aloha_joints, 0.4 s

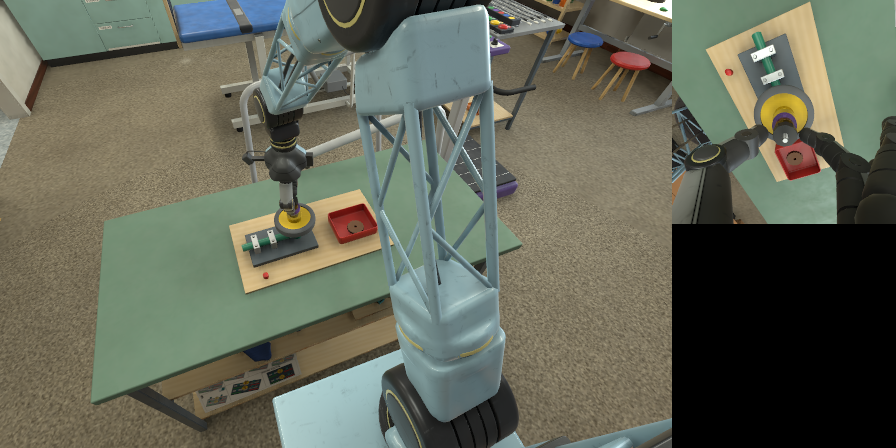R joints -4 23 4 113 -2 44 31, 642 75 988, 1 0 -100, 93 -38 0, 41, tips 0 -33 176, 30 123 158, 0 31 178, -30 125 157. Torso joints 482. Base. Head -20 50. Camera 12 177 1629, 60 -22 -77, -34 -94 0
[-0.077, 0.399, 0.062, 1.974, -0.033, 0.764, 0.542, 0.27, 0.000, -0.033, 0.176, 0.030, 0.123, 0.158, 0.000, 0.031, 0.178, -0.030, 0.125, 0.157, 0.482, 0.000, 0.000, 0.000, -0.349, 0.874]

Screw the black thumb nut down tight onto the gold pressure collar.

[0.063, 0.409, 0.231, 1.972, -0.126, 0.771, -0.136, 0.27, 0.000, -0.034, 0.176, 0.030, 0.124, 0.157, 0.000, 0.031, 0.178, -0.030, 0.124, 0.158, 0.482, 0.000, 0.000, 0.000, -0.348, 0.874]
